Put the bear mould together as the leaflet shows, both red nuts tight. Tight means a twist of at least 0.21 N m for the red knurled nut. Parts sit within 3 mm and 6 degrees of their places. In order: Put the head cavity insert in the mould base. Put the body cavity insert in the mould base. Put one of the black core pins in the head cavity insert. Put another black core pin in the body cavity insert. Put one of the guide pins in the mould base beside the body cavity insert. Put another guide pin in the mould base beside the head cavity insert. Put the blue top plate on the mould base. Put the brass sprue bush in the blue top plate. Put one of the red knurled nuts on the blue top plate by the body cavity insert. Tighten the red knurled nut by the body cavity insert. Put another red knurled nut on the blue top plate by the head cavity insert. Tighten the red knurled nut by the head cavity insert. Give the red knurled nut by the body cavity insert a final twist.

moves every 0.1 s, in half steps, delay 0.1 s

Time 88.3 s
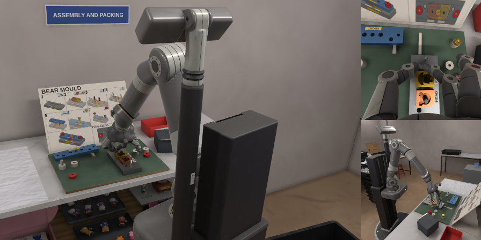C522 R442684616478582552588494547006t500484675i530595677m500513677r470595676e496562516

Rt500498500m500502500r500501500
Rt500497500m500502500
Rt500496500m500503500
Rm500502499
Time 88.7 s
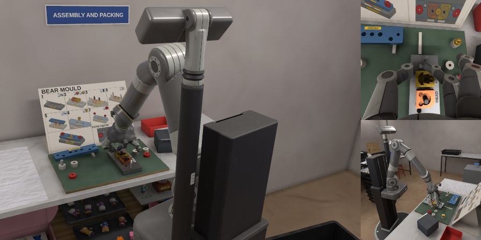C522 R442684616478582552588494547011t500481675i530595677m500516678r470596676e496562516

Rt500498500i500505497m500503500r500505497
Ri500517491m500503500r500515491
R500494500t500499500i500517491r500517490
R500486500i500516490r500518488
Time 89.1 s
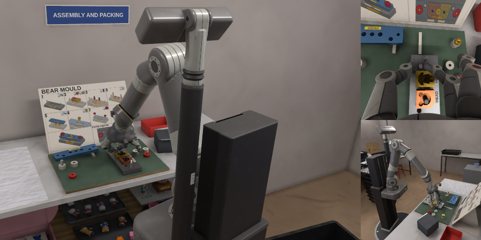C522 R442684616478582552588494547017t500479675i530604672m500519678r470604672e496562516

R500482500i500515489m500501500r500515489
R498480498t500498500i500510492m500502500r500511491
R487478493i500509492r500508494
R472478486498500498500i500505496
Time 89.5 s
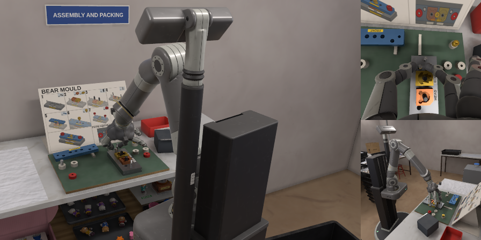C522 R441679615478582552588494547020t500478675i530621661m500520678r470621659e499561514

R452482475497498497500
R437486468496498499500
R422490461495500497500
R408492454495500497500
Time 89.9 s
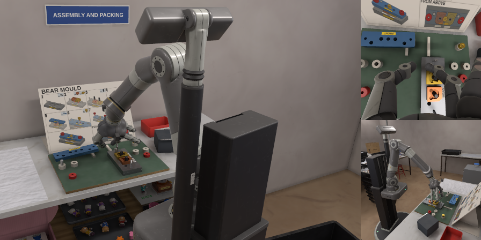C522 R430676609478584550588494547022t500477675i530625657m500521678r470625657e495561512

R401498448495500497500
R401502448495498497500e448516495
R404506451495498497500
R413508457
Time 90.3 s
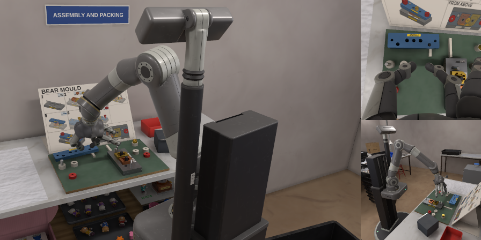C522 R408675598481587546587493548022t500476675i530625657m500521678r470624657e483565510

R426512462496498499500
R443514470496498499500
R459514479
R471510484
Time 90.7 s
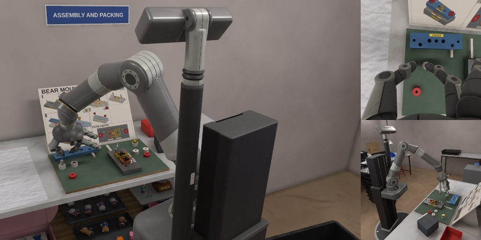C522 R393678590482588544587493548022t500476675i530625657m500521678r470624657e474569509

R485506493
hold
hold
hold
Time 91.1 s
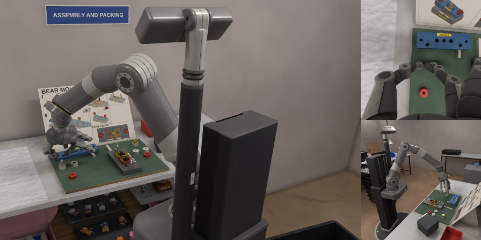C522 R390679589482588544587494549022t500476675i530625657m500521678r470624657e473570508

R502514500498498500500
R502528502
R502532502
R500528500t500503500m500496500
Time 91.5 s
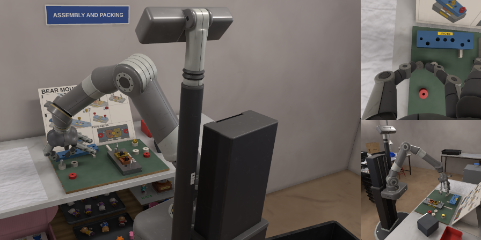C522 R391684589482588543587494549022t500476675i530625657m500521678r470624657e471571509

R500518498t500504500
R500508500m500496500
Rt500504500m500495500
Rt500504500
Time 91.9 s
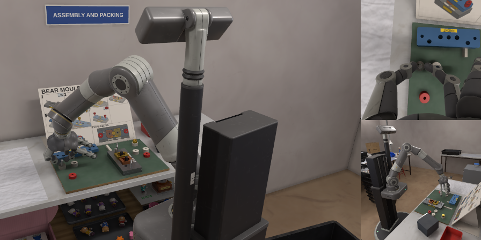C522 R391687589482588543587494549015t500480675i530625657m500518678r470624657e470572509

Rm500495500
Rt500504500m500495500
Rt500502499m500494498
Rt500510496i500497503m500483492r500497503
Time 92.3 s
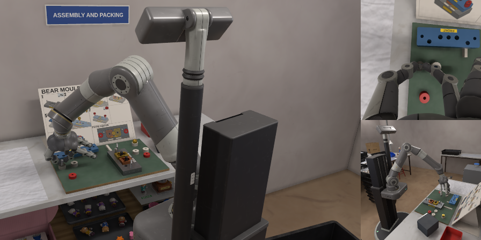C522 R391687589482588543587494549009t500482676i530625657m500514679r470624657e470572509

Rt500517492i500493506m500473485r500493506
Rt500520491i500492506m500471484r500492506
Rt500520491i500492506r500492506
R502492500i500492506r500492506
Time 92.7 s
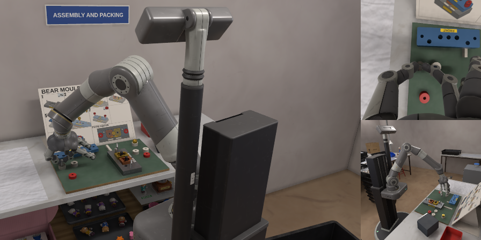C522 R391687589482588543587494549006t500483675i530616664m500512677r470616664e470572509

R502482500i500492505r500492505
R500472500i500492505r500492505
R502468500i500492505r500492505
R516468499i500492505r500492505
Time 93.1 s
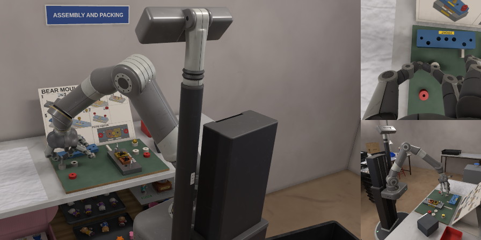C522 R391682589482588543587494549005t500484675i530607670m500512677r470607670e472570509

R533468501i500492505r500492505
R557470502i500492504r500492504
R579474503
R604478504
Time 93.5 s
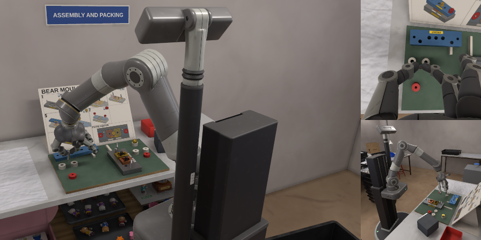C522 R403675589481588543587494549005t500484675i530598675m500512677r470598675e484565508

R616484502i500496501r500497501
R624494502
R628500503500502500500
R624504504
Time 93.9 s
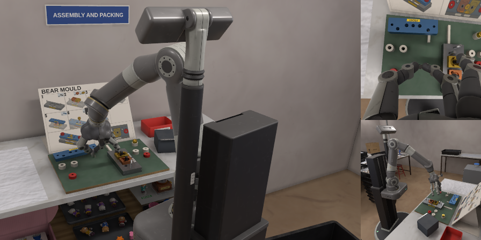C522 R430673590481588543587495550005t500484675i530594676m500512677r470595676e509558510

R614508504
R596514502
R575516502
R555514501
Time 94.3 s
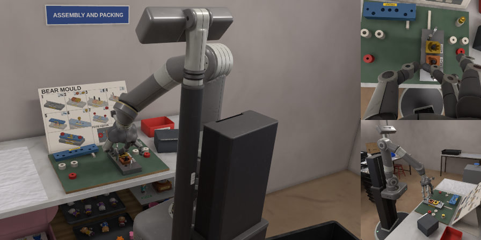C522 R451676590480588543587495549005t500484675i530594676m500512677r470595676e528558510

R536512502
R518508500
R506502501500502498500
R500500500
